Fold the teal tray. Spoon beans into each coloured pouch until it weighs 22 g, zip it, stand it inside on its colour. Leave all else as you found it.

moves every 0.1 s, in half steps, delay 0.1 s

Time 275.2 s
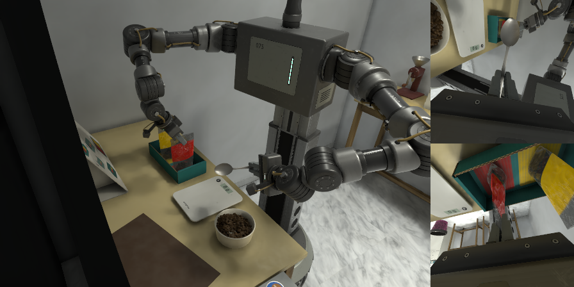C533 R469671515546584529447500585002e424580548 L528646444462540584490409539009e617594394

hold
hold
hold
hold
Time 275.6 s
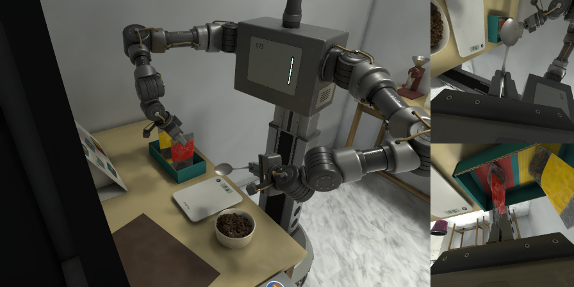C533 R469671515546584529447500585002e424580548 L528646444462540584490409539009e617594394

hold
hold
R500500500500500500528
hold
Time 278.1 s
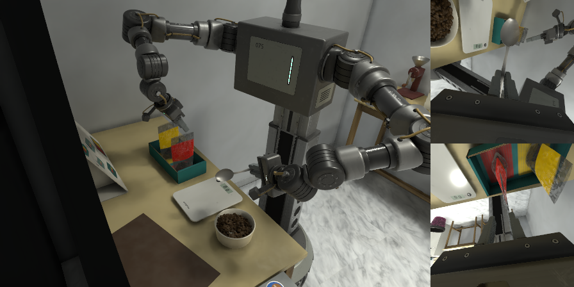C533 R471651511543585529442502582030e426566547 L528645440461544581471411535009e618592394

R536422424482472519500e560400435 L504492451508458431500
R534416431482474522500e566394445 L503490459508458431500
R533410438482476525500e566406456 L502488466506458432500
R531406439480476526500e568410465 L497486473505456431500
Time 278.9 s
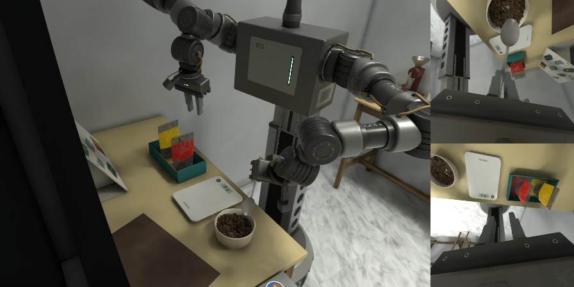C533 R483618485506599515418497557030e452530529 L528641425473570566404475487009e609580393

R518422470482484525500 L499492501501480472500
R511446479488490516500 L499498501502492490500
R503474489494496508500
L499500501500500500500
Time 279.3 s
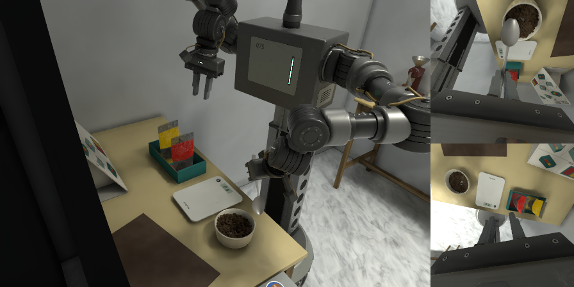C533 R487602478487599502413488548030e466516530 L528640425480576562404499471009e604578393

L499500499
R499500501500500500500
hold
hold
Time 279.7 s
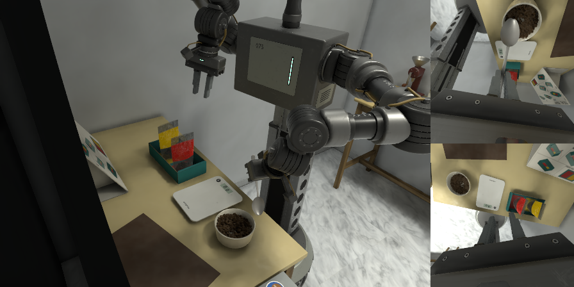C533 R487601478487599501413488548030e467515530 L528640425480576563404499471009e604578393

B500500499
B501500495
B503500487
B505500478
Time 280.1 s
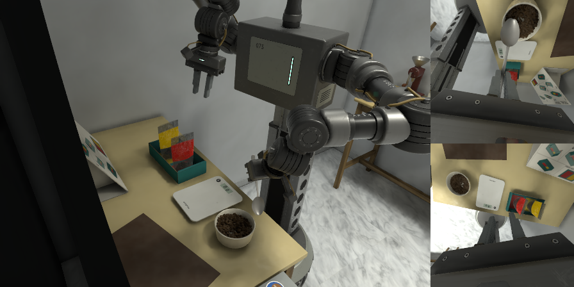C533 R487601478486599501413487548030e467515531 L528640425480575563404499471009e603578393

B507500470
L494500503 B509500463
R497500503 B511500456
B513499449
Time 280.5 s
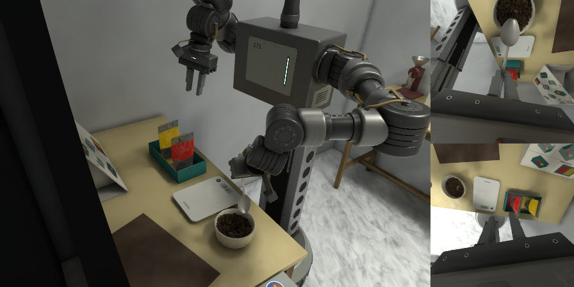C533 R480601483486599502417487555030e464515537 L516640427485575564402499479009e589578389

B514499443
B516499436
B517499432
B518499427
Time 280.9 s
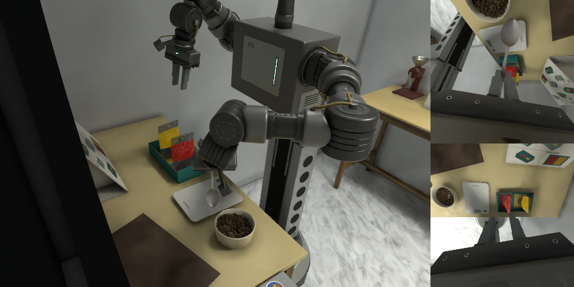C533 R467601495487599504427487567030e460515551 L494640434496575566400499495009e559578385

R500500503 L499498501 B519499421
B520498418
L498498504 B520498416
B521498414
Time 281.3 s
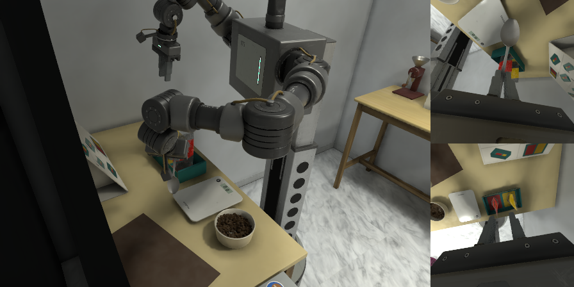C533 R452601514488599507443487581030e458515571 L465640449510575565401499517009e519578387

B521498414
B522498412
B521498413
B522498412
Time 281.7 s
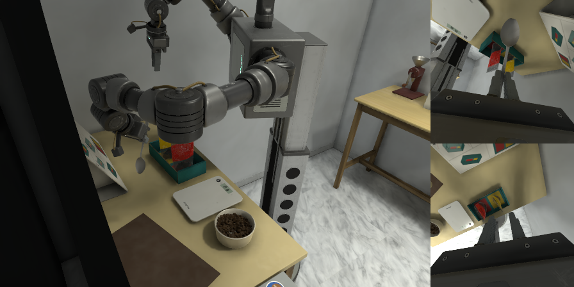C533 R441601540490599510465488593030e461515593 L437640473526575560409499541009e474578400

B521498414
B521498417
B520498418
B519498423
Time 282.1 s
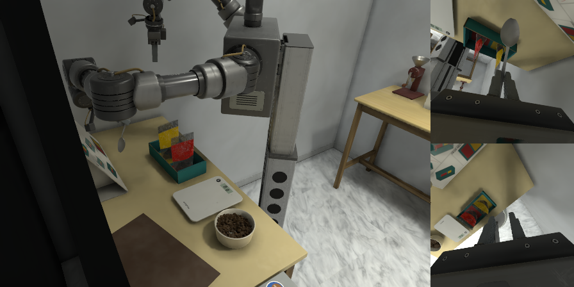C533 R437601567493599512489488599030e469515614 L417640504540575552422499562009e434578423

B518498427
B517498432
L501500499 B515498437
B514499442
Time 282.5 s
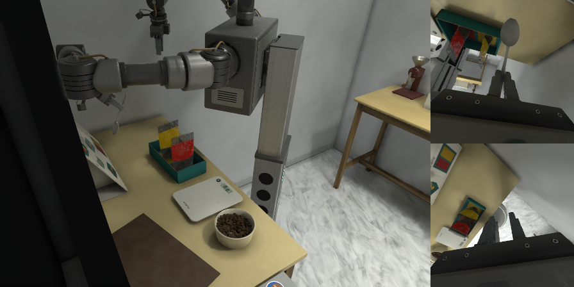C533 R439601591496599513510488599030e480515629 L406640533550575542436499577009e405578451

B512499450
B510499456
R500500497 L500498497 B508499463
L502498496 B507499469
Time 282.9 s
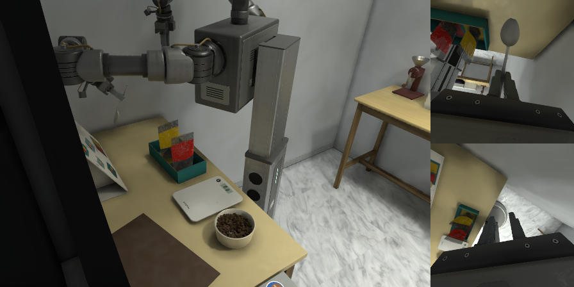C533 R443601607498599513525488596030e489515639 L402640554556576534449499586009e389578473

B505499479
R500498497 B504499486
R499498496 L500500497
hold
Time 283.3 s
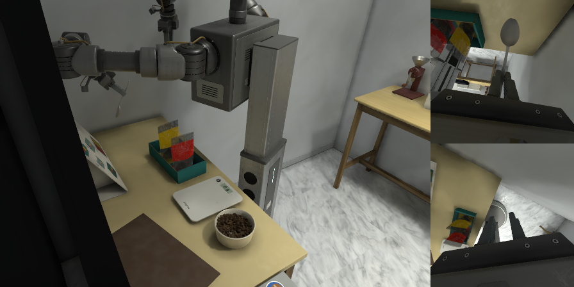C533 R446602614499599513531488594030e494515642 L401640564558576530455499589009e383578484

hold
L501498499
hold
hold
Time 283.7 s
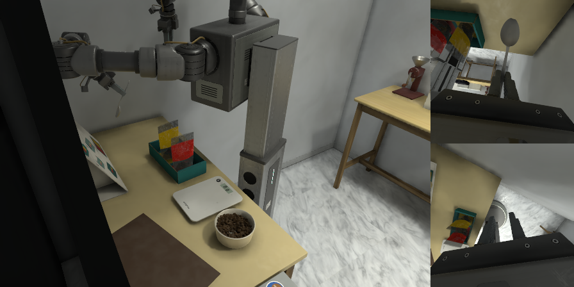C533 R445601613499599514532488594030e494515642 L401640564558575531455499589009e383578484

hold
hold
hold
L487518512487488501500 B500500500
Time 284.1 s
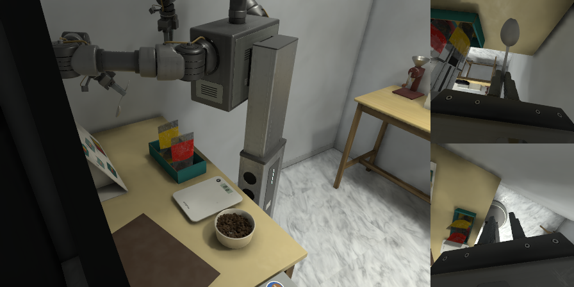C533 R445601614499599514532488594030e494515642 L401640564558575530455499589009e383578484

L475538526473476503500
L464556532460464504500
L460564531453456505500e495500575
L462570521452452506500e501496572
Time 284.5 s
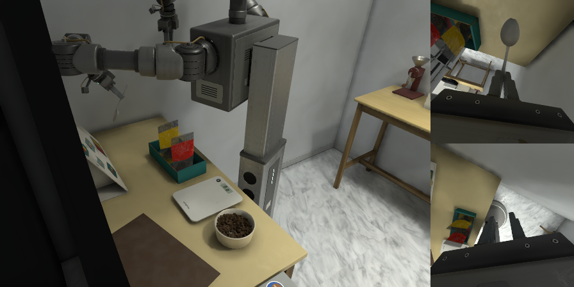C533 R446601614499599514532488594030e494515642 L396648569552581525440515579009e382579492

L467570508450452508500e502500571
L472570496451452509500e503500562
L478566488451452509500e506504560
L483566478453452510500e509502551
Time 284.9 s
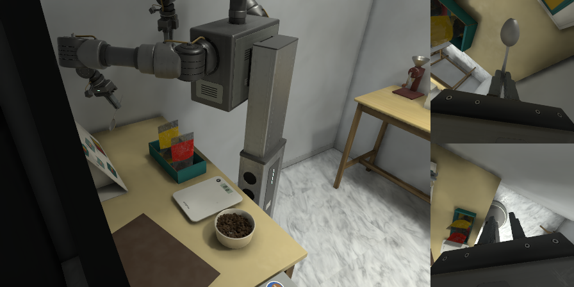C533 R445601613499599514532488594030e494515642 L389662570542590511418533546009e382579506

L487566468451452509500e508512550
L491562460451452512500e508518544
L495560450451450512500e508518539
L501558442453452513500
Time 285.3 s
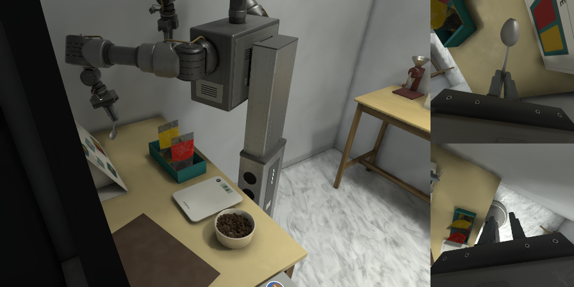C533 R445601614499599514532488594030e494515642 L387674564535593494407536505009e384581516

L505558434453452513500e507524526
L509552427454452512500e505526520
L511550425455454513500e503534516
L510550442466466510500e506542513
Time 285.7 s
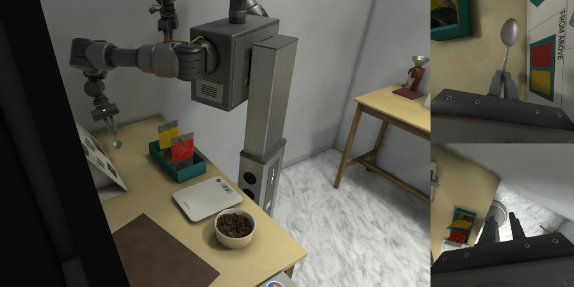C533 R445601614499599514532488594030e494515642 L388685550533591475410523464009e385586521

L507554464478480506500
L502554485491490502500
L502556493
L501546499
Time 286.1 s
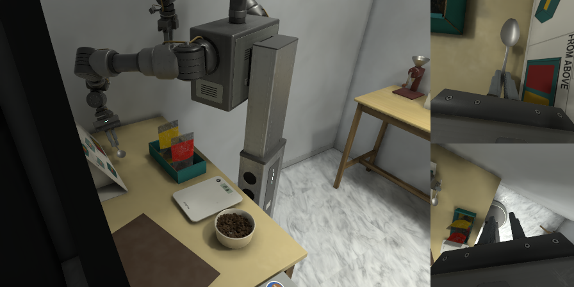C533 R445601614499599514532488594030e494515642 L389696544533589468415514449009e386594523

L501532501
hold
L500504500
hold
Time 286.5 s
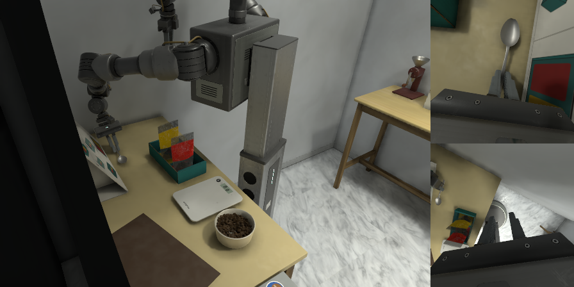C533 R445601614499599514532488594030e494515642 L389702544533589468415514450009e388600525

L500500500
hold
L500500500500500500517
hold
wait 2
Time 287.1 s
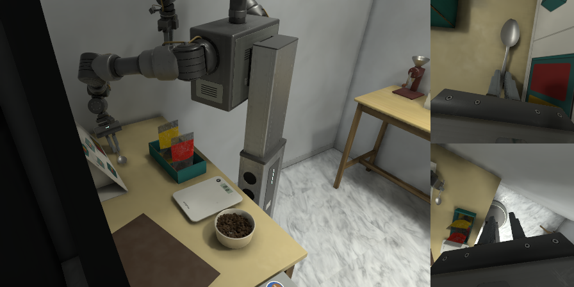C533 R445601614499599514532488594030e494515642 L389702544533589468415514450018e388600525

hold
hold
L500488500
L500466500
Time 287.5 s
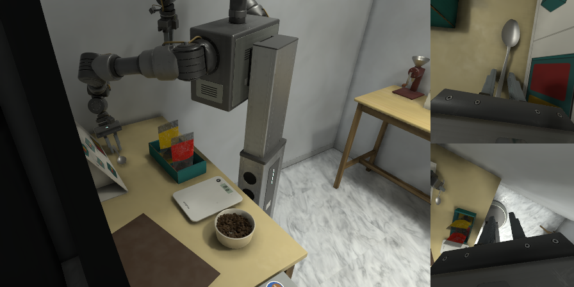C533 R445601614499599514532488594030e494515642 L389702544533589468415514450026e388600525

L501442501
L504422504e485438487
L507410510e489422494
L511400515e493410498
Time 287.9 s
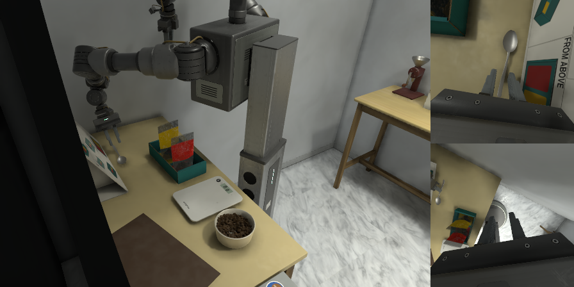C533 R445601613499599514532488594030e494515642 L389690544533589468415513450026e386592522

L512404516e501414501
Re501502499 L511420515499500499500e504428504
L508446509
L503470506
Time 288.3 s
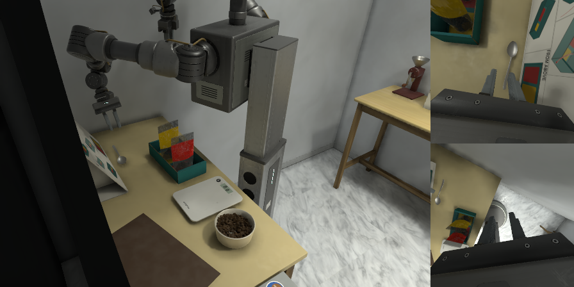C533 R446601614499599514532488594030e494516642 L391673547533589468415513450026e385576522

hold
hold
hold
L501500499
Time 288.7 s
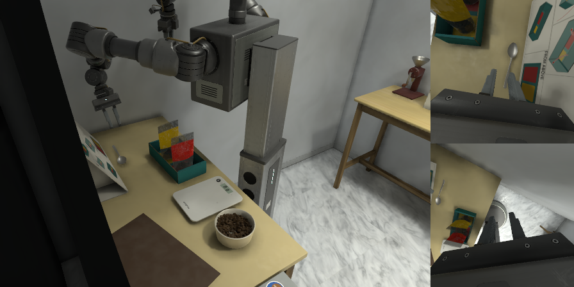C533 R445601613499599514532488594030e494515642 L391671547533589468415514450026e386573522

hold
hold
hold
hold
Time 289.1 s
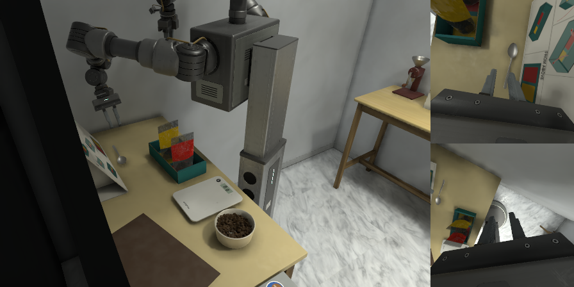C533 R446601613499599514532488594030e494515642 L392671547533589468415514450026e385573522

hold
hold
hold
L500500500
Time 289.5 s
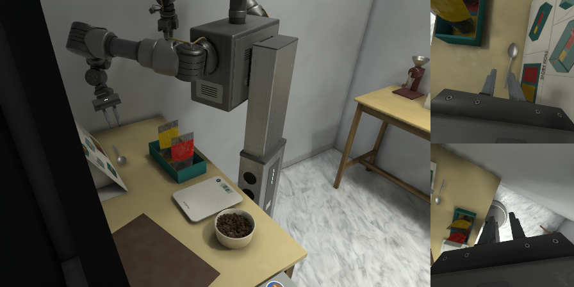C533 R446601614499599514532488594030e494515642 L392671547533589468415514450026e385573522

hold
hold
hold
hold
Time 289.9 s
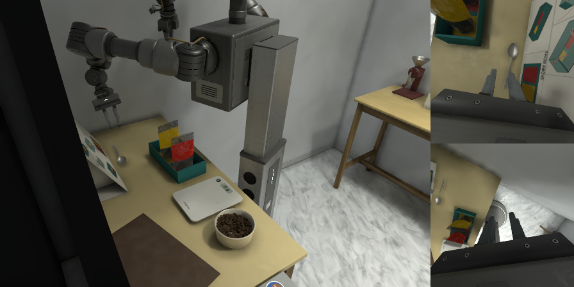C533 R446601614499599514532488594030e494515642 L392671547533589468415514450026e385573522

done
